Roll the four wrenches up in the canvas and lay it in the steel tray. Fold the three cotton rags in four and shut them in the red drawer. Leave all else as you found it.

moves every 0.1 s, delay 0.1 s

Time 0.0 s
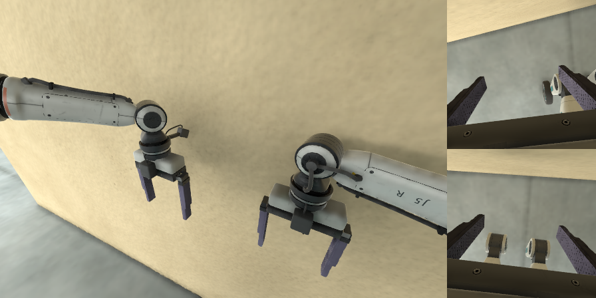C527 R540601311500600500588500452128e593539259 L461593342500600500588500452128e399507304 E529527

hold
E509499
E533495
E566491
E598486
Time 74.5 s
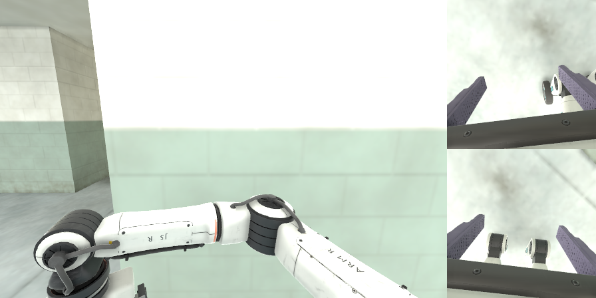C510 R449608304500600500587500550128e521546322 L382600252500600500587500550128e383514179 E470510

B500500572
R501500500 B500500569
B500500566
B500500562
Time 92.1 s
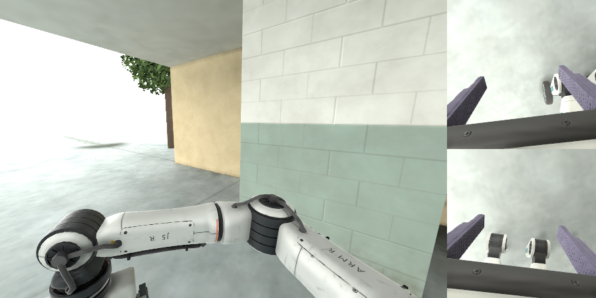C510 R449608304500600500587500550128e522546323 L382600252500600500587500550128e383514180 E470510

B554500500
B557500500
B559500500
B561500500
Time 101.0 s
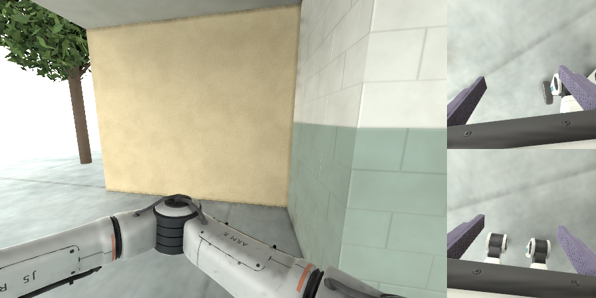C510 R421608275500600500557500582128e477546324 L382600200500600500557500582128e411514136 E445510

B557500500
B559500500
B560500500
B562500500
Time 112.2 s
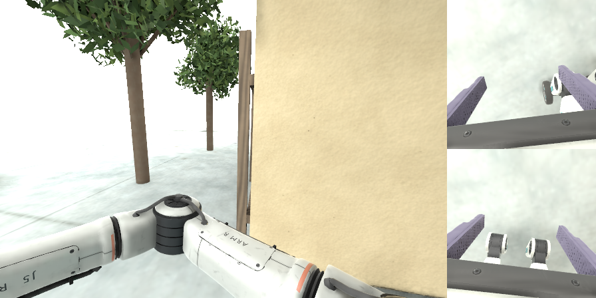C510 R421608275500600500557500582128e478546324 L382600200500600500557500582128e412514135 E445510

B534501501
B531500500
B527499500
B524500500
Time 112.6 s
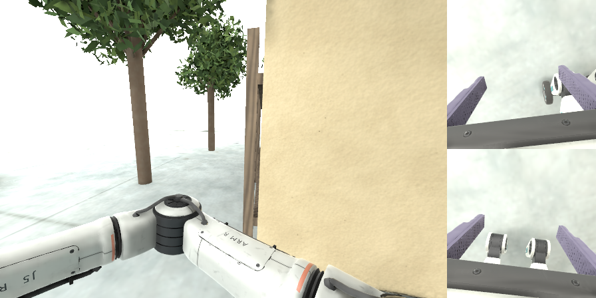C510 R421608275500600500557500582128e478546323 L382600200500600500557500582128e413514135 E445510

B521500500
B518500500
B514500500
B511500500
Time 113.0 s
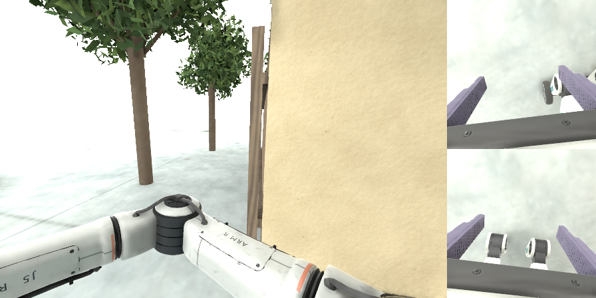C510 R421608275500600500557500582128e479546323 L382600200500600500557500582128e413514135 E445510

B508500500
hold
B502500500
B503500499
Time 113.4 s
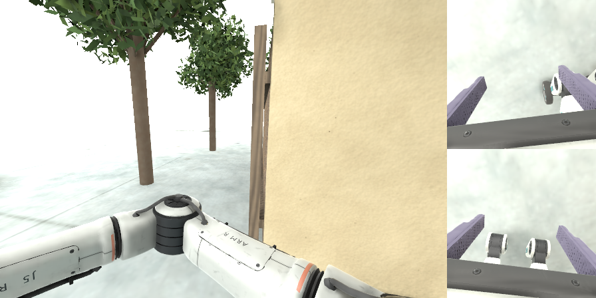C510 R421608275500600500557500582128e479546322 L382600200500600500557500582128e414514134 E445510

B507500498
B511500497
B516500497
B520500496
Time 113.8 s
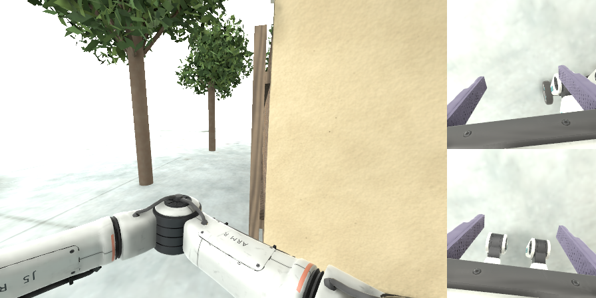C510 R421608275500600500557500582128e479546323 L382600200500600500557500582128e414514134 E445510

B524500494
B527500493
B531500492
B535500491
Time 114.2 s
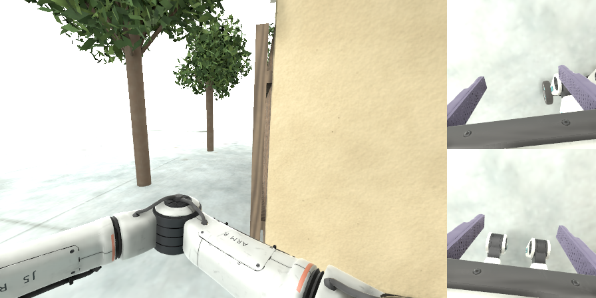C510 R421608275500600500557500582128e479546323 L382600200500600500557500582128e414514134 E445510

B539499490
B542499490
B545500489
B548500488
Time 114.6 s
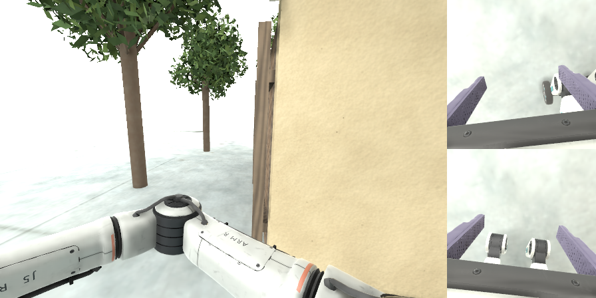C510 R421608275500600500557500582128e477546324 L382600200500600500557500582128e411514136 E445510

B551499487
B555499487
B558499486
B560499485
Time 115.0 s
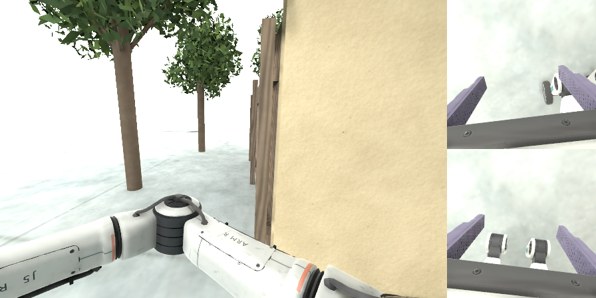C510 R421607275500600500557500582128e477546325 L382600200500600500557500582128e410514137 E445510

B562499484
B564499484
B566499483
B568499483
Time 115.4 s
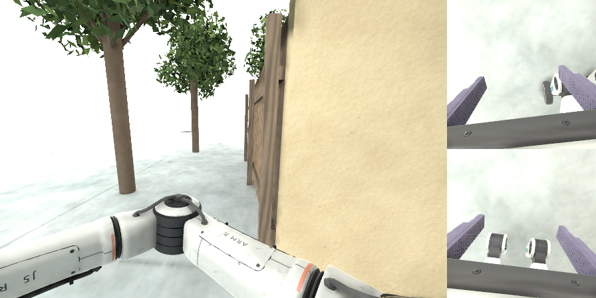C510 R421608275500600500557500582128e477546325 L382600200500600500557500582128e410514137 E445510

B570499483
B572499482
B573499482
B573499482
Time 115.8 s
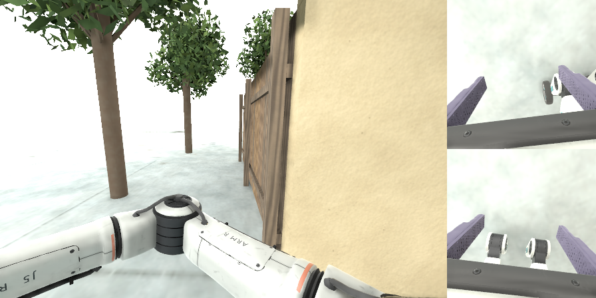C510 R421608275500600500557500582128e477546325 L382600200500600500557500582128e410514137 E445510

B574499482
B575499481
B575498481
B575498481
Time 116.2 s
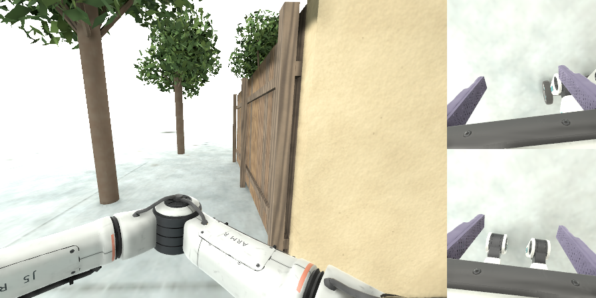C510 R421608275500600500557500582128e477546325 L382600200500600500557500582128e410514138 E445510

B575499482
B574499482
B574499481
B573499481
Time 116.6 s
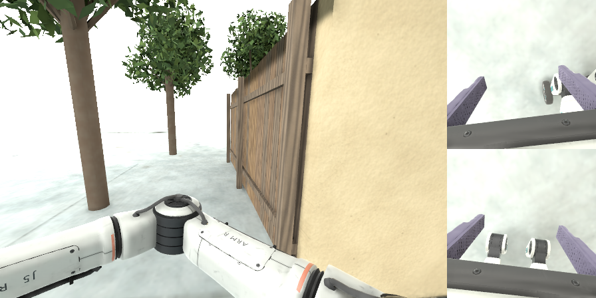C510 R421608275500600500557500582128e479546323 L382600200500600500557500582128e414514134 E445510

B572499482
B571499483
B569499483
B567499483
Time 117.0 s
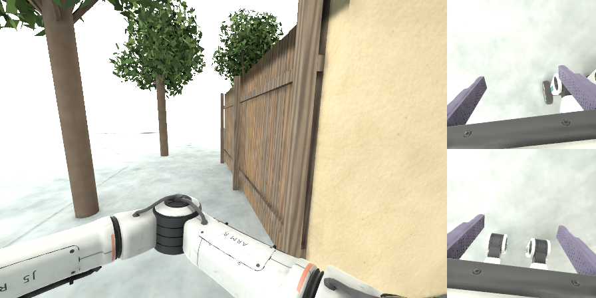C510 R421608275500600500557500582128e477546325 L382600200500600500557500582128e410514137 E445510

B565499484
B563499484
B561499485
B559499485
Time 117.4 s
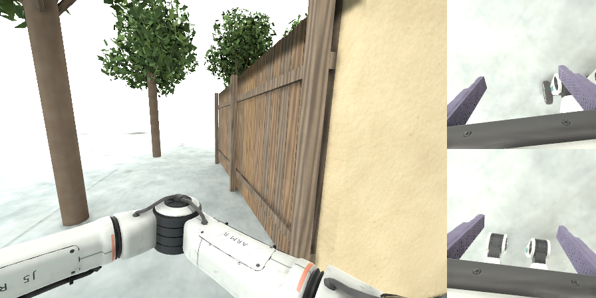C510 R421608275500600500557500582128e477546325 L382600200500600500557500582128e411514137 E445510

B556499486
B553499487
B550500488
B547500488
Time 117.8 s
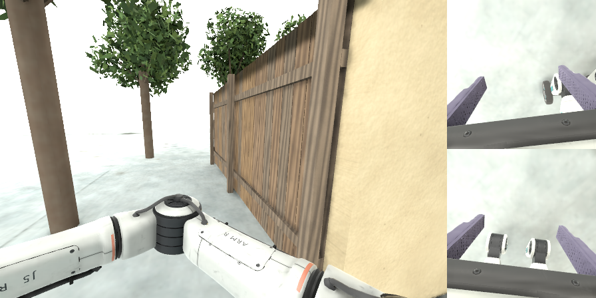C510 R421608275500600500557500582128e477546324 L382600200500600500557500582128e411514136 E445510

B543500489
B540499490
B536499491
B533500492
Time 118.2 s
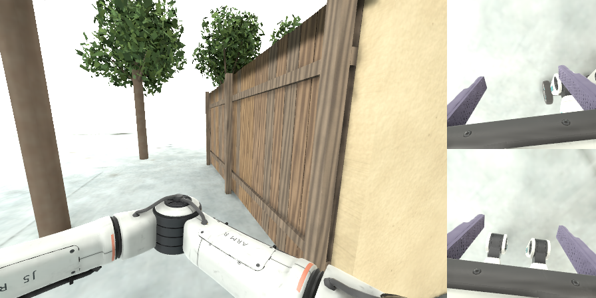C510 R421608275500600500557500582128e479546322 L382600200500600500557500582128e414514134 E445510

B529500493
B525500494
B521500495
B517500496
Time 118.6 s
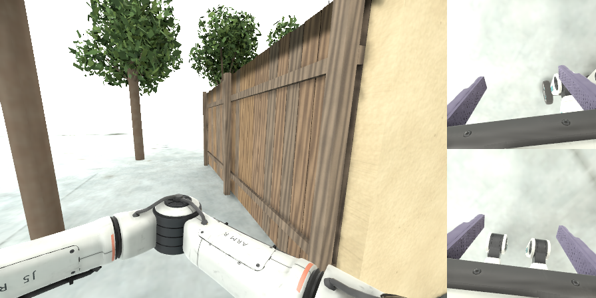C510 R421608275500600500557500582128e479546323 L382600200500600500557500582128e413514135 E445510

B513500496
B509500497
B505500499
hold
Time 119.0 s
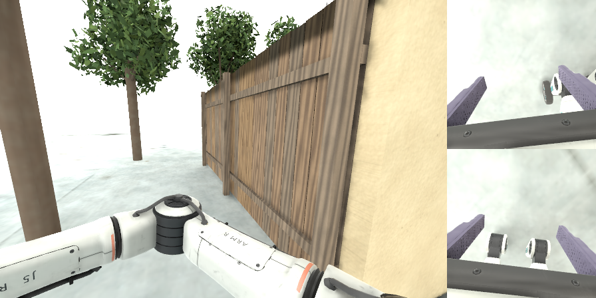C510 R421608275500600500557500582128e479546322 L382600200500600500557500582128e414514134 E445510

hold
hold
hold
hold
B503500498
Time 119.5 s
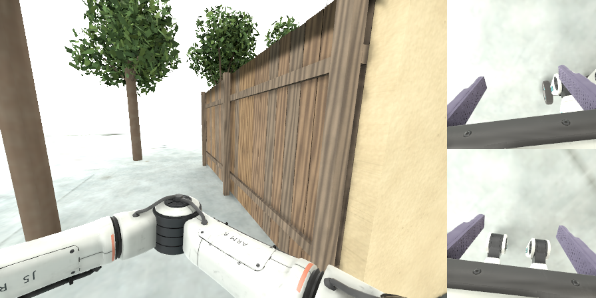C510 R421608275500600500557500582128e479546322 L382600200500600500557500582128e414514134 E445510

B508500495
B515500492
B522500488
B528500484
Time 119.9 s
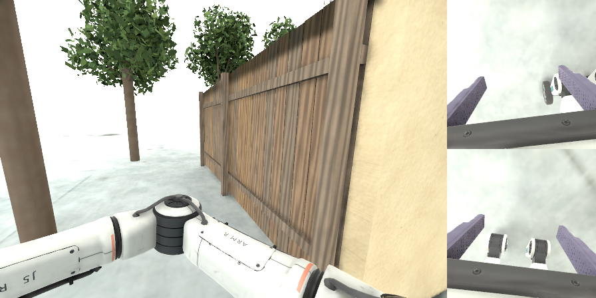C510 R421608275500600500557500582128e480546322 L382600200500600500557500582128e415514133 E445510

B534499480
B540499477
B545499474
B550499472
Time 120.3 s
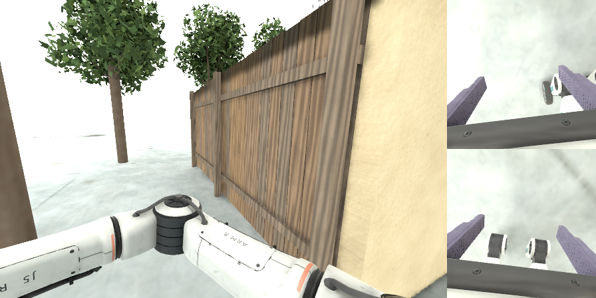C510 R421608275500600500557500582128e479546323 L382600200500600500557500582128e414514134 E445510

L500500501 B554498469
R500500501 B558498467
B562498464
B566498463
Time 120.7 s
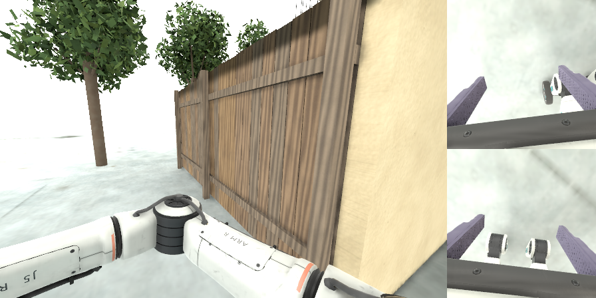C510 R421607275500600500557500582128e479546323 L382600200500600500557500582128e414514135 E445510

B568498461
B570497460
B571497459
B572497459
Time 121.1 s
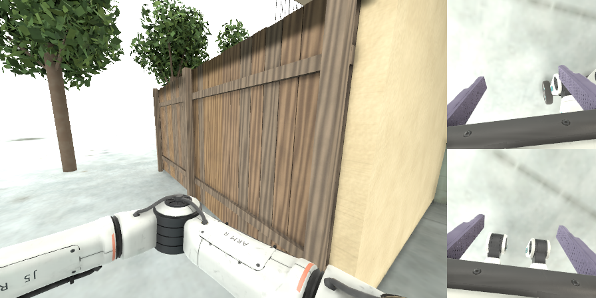C510 R421607275500600500557500582128e479546323 L382600200500600500557500582128e414514135 E445510

B572497458
B572497459
B571498459
B569498460
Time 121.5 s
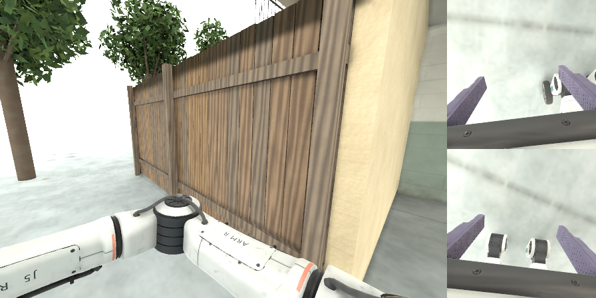C510 R421607275500600500557500582128e479546323 L382600200500600500557500582128e414513135 E445510

B567497461
B565497463
B562498465
B558499467
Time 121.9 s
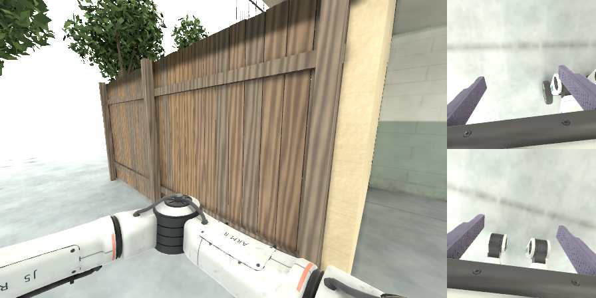C510 R422608275500600500557500582128e479546322 L382600200500600500557500582128e414513134 E445510

B553499469
B549499472
B544499475
B539499478
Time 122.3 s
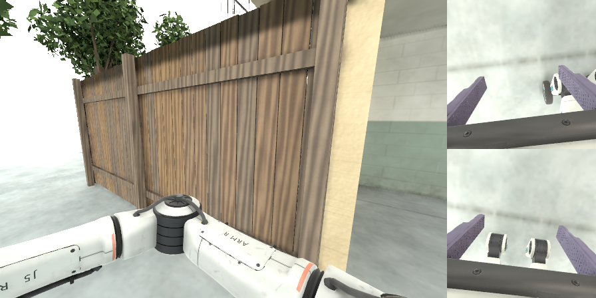C510 R421607275500600500557500582128e480546321 L382600200500600500557500582128e416513132 E445510

B533499481
B527499484
R500500499 L500500499 B520500488
B514500492
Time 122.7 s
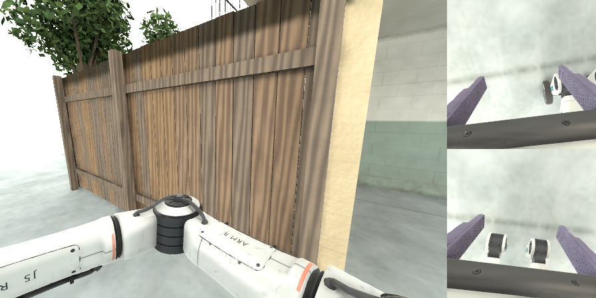C510 R422608275500600500557500582128e480546322 L382600200500600500557500582128e415513133 E445510

B508500496
hold
B502500500
B505500500
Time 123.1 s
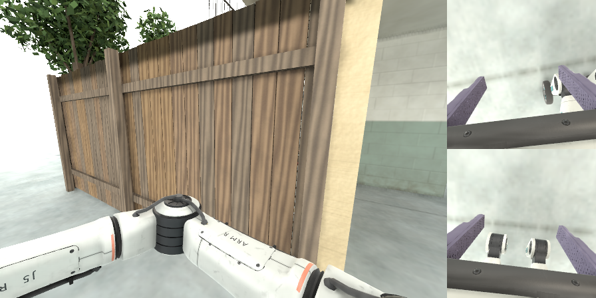C510 R421608275500600500557500582128e479546323 L382600200500600500557500582128e413514135 E445510

B510500500
B514500500
L500500500 B517500500
B520500500
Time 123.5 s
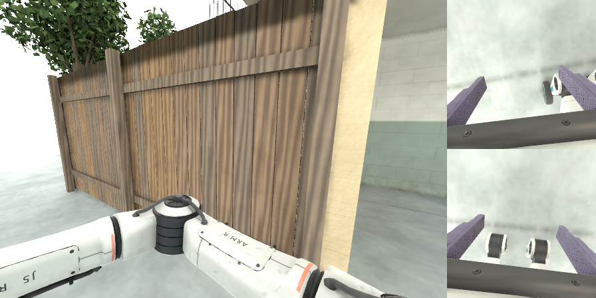C510 R421608275500600500557500582128e479546323 L382600200500600500557500582128e414514134 E445510

B523500500
B526500500
B529500500
B532500500
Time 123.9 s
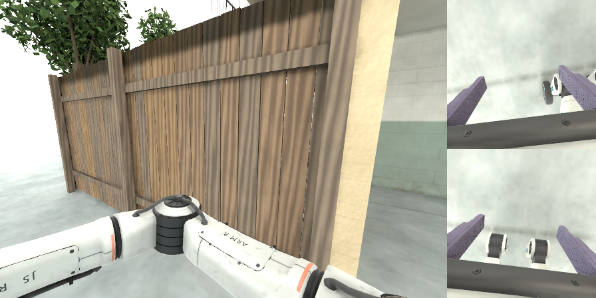C510 R421608275500600500557500582128e479546323 L382600200500600500557500582128e414514134 E445510

B535500500
B538500500
B541500500
B544500500
